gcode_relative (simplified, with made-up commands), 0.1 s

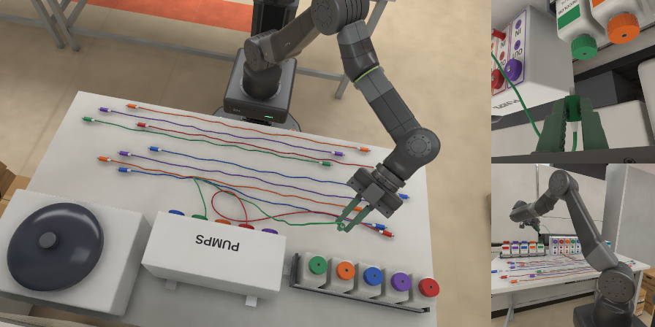R 686 275 248, 64 -44 -63, 57 82 1, 14. Base. Camera 967 61 972, -46 -4 -89, -20 98 6

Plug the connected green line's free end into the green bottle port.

G91 G1 X12.3 Y-3.9 Z-12.4 A-1.3 B-1.7 C1.5 S0.0
